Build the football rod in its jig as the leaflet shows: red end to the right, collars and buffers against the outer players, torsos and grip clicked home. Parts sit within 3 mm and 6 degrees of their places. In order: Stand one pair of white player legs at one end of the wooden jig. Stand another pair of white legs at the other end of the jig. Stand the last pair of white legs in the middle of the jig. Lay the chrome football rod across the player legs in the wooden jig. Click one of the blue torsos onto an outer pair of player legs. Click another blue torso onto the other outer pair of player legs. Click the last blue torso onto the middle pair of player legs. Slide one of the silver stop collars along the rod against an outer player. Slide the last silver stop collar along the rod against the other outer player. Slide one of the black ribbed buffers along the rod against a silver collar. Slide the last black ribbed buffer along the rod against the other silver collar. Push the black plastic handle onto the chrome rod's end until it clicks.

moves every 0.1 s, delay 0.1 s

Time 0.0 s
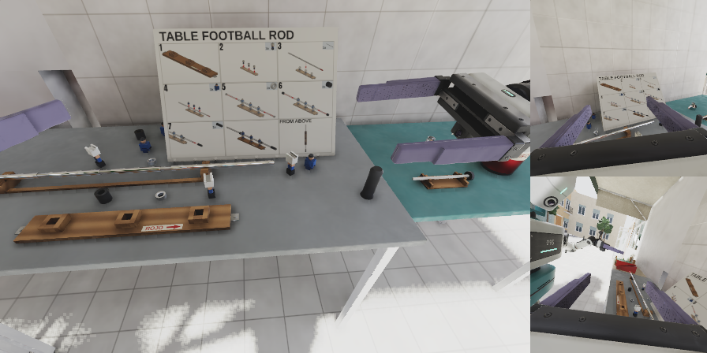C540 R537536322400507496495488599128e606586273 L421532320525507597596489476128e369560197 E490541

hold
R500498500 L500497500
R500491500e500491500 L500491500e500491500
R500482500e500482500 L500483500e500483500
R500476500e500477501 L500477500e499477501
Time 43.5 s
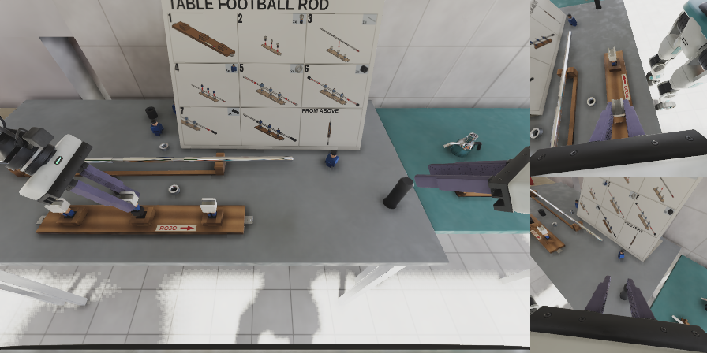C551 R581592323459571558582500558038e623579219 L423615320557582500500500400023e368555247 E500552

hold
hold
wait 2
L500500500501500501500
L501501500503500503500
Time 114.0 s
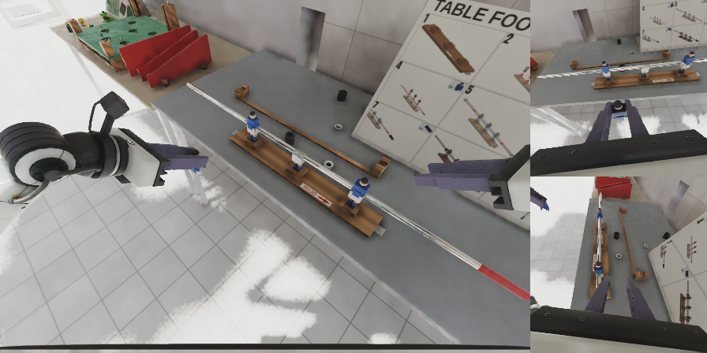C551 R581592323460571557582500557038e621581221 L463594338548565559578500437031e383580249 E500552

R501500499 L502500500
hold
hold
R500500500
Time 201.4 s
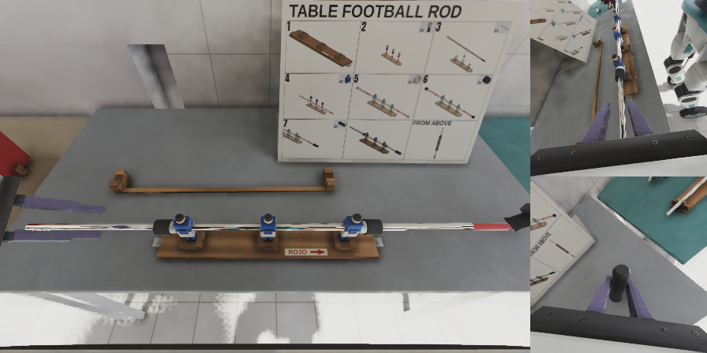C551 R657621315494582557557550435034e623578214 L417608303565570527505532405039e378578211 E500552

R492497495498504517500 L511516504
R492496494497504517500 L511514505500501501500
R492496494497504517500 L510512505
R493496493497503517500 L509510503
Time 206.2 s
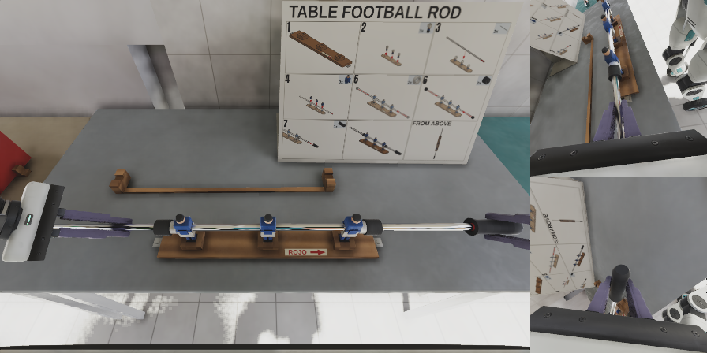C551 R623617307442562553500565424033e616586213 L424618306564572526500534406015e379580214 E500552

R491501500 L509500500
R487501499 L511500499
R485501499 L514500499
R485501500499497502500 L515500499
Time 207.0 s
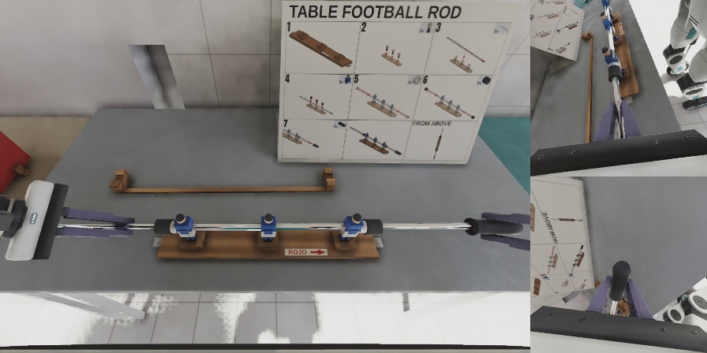C551 R620617307444563553500564423034e615586211 L426618306562574527500534406015e379580214 E500552

R493501500 L508500498
R497501500 L504500498
R500501500 L501500499
R502501500 L499500499
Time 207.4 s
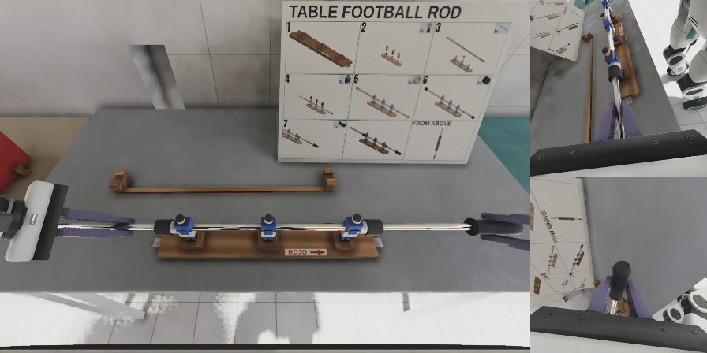C551 R620617307442562552500564423034e616586212 L425618306563573527500534406015e379580214 E500552

R504501500 L497500499
hold
hold
R500500500500500500500 L500500500500500500500
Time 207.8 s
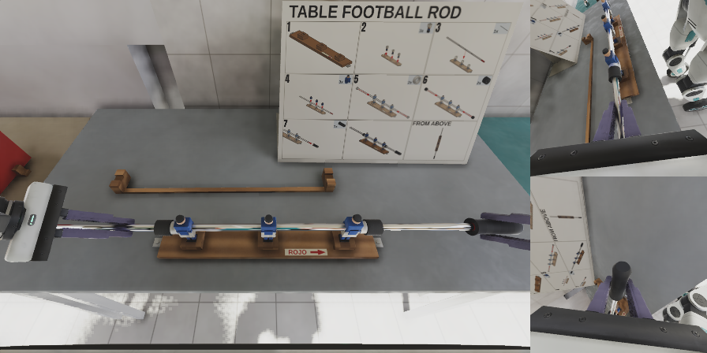C551 R620617307440562552500564423034e616586213 L425618305564572526500534406015e379580213 E500552

hold
hold
hold
R500500500500500500512 L500500500500500500524
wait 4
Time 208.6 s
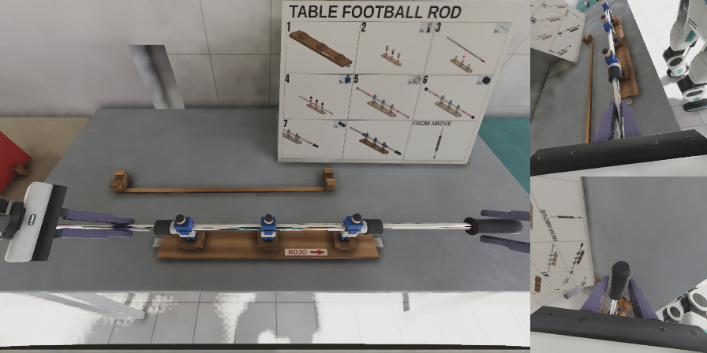C551 R620617307440562551500564423046e616586213 L425618305564572526500534406015e379580213 E500552

hold
hold
hold
hold
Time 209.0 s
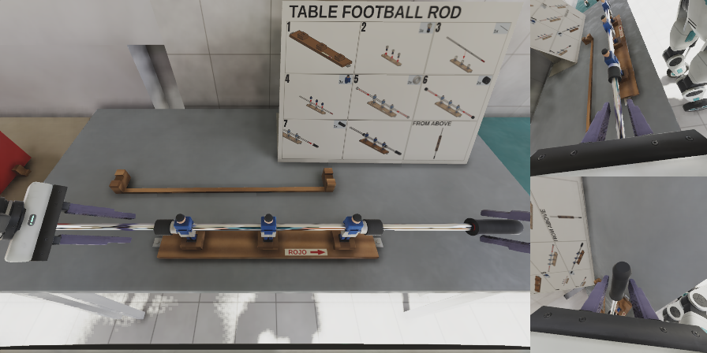C551 R620617307440562552500564423046e616586213 L426618305564572526500534406039e379580213 E500552

R502498498 L497498500
R505496496500501499500 L492495499
R507492492 L488490496
R506487489 L486485494
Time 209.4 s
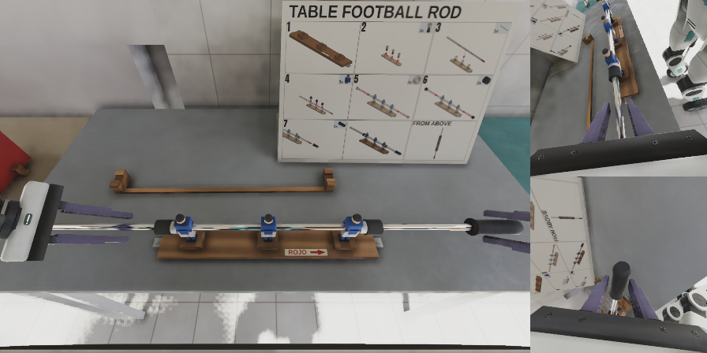C551 R622616306441562552500564423046e616585211 L423616305564572526500534406039e378579213 E500552

R507482486 L485478490
R508479483500499500524 L483471487500500500531
R509474482 L483465483
R510471481 L484462480
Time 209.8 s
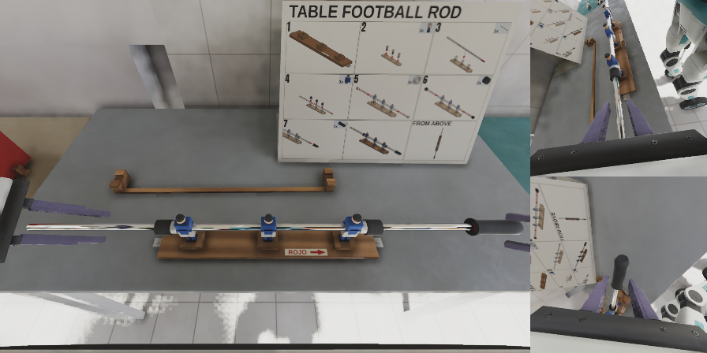C551 R625607299441562552501565424046e618582208 L416605300564572527501534406039e377575209 E500552

R511468480499500500500e511480486 L486463480
R512465479e514472482 L489467481
R511466481e512474485 L492475485
R509470484e510477488 L495484491
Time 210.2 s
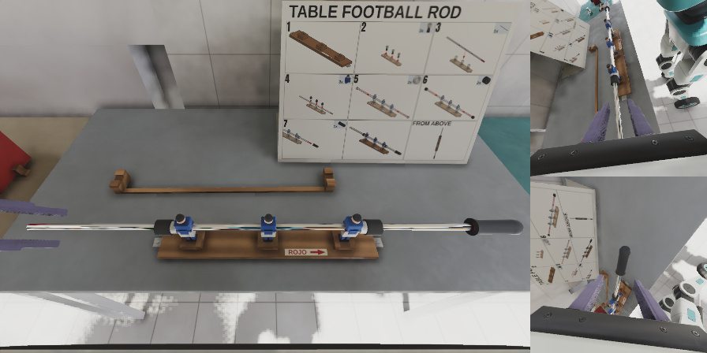C551 R630592290442563552501564423070e623572201 L410589292563572527501535406062e376574206 E500552

R507478489e507483492 L498492496
R505486493e503491497 L500497499500501499500
R502493496
hold
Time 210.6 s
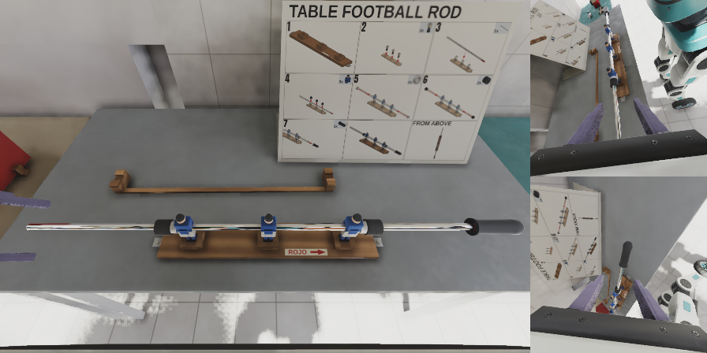C551 R633584286442563552501564423070e625567199 L409586290564572526500534406070e376573206 E500552

hold
hold
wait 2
R501500499
hold
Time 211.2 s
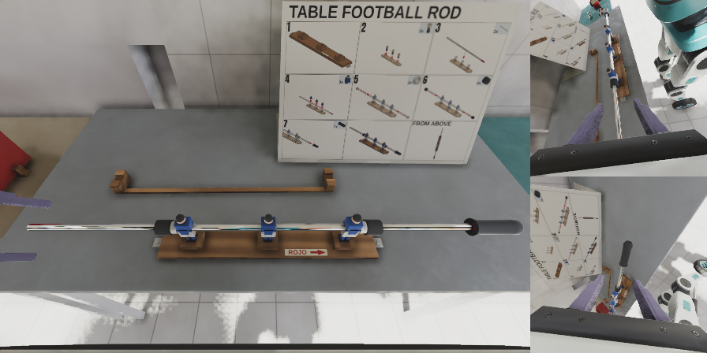C551 R633584285441563552501564423070e625567199 L409586290564572526500534406070e376573206 E500552

hold
hold
hold
hold
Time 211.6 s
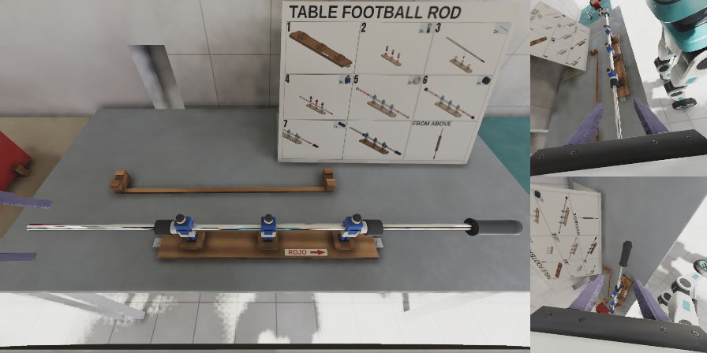C551 R633584285441563552501564423070e625567199 L409586290564572526500534406070e376573206 E500552

hold
hold
hold
hold
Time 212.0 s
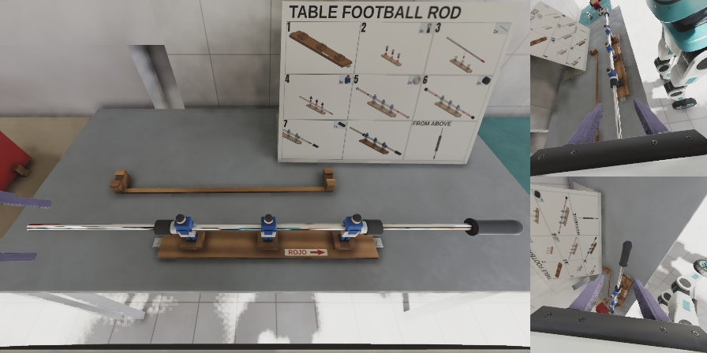C551 R633584285441563552501564423070e625567199 L409586290564572526500534406070e376573206 E500552

done
